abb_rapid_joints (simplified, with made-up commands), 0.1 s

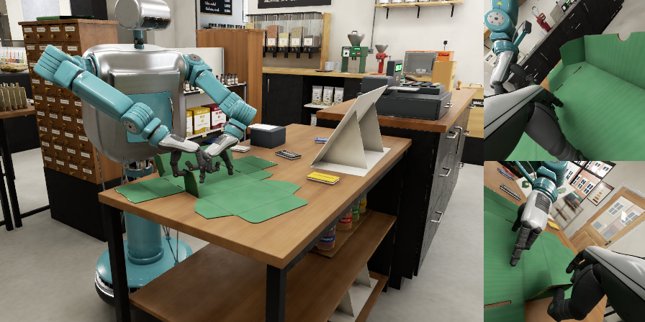R joints 112 30 -130 78 -38 12 142, 647 -122 59, 15 16 -98, 66 72 22, 23, tips 18 21 105, 16 75 108, 6 44 75. L joints 69 8 -50 59 75 -75 -54, 577 4 13, 2 -2 -100, -3 100 -2, 73, tips 15 15 121, 15 -102 125, 6 -44 75. Torso joints 244. Base. Camera 1519 -670 425, -73 61 -30, 64 77 0
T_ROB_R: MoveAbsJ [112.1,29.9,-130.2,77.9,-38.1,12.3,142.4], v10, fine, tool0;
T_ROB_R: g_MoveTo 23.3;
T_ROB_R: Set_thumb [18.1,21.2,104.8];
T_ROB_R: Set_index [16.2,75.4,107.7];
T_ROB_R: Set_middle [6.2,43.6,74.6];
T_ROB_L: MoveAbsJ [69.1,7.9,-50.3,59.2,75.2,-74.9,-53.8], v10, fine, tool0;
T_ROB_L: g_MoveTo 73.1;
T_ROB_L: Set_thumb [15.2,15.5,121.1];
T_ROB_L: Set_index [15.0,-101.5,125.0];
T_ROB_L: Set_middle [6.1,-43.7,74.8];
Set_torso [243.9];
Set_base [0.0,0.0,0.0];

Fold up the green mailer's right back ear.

T_ROB_R: MoveAbsJ [106.5,30.2,-122.7,78.0,-38.6,9.2,137.7], v300, fine, tool0;
T_ROB_R: g_MoveTo 23.0;
T_ROB_R: Set_thumb [22.4,21.9,104.5];
T_ROB_R: Set_index [16.1,75.1,107.4];
T_ROB_R: Set_middle [6.3,43.6,73.9];
T_ROB_L: MoveAbsJ [68.1,7.3,-51.0,56.5,74.8,-74.2,-55.9], v150, fine, tool0;
T_ROB_L: g_MoveTo 58.2;
T_ROB_L: Set_thumb [13.8,4.8,123.9];
T_ROB_L: Set_index [17.2,-89.8,127.4];
T_ROB_L: Set_middle [6.2,-43.8,74.7];
Set_torso [242.7];
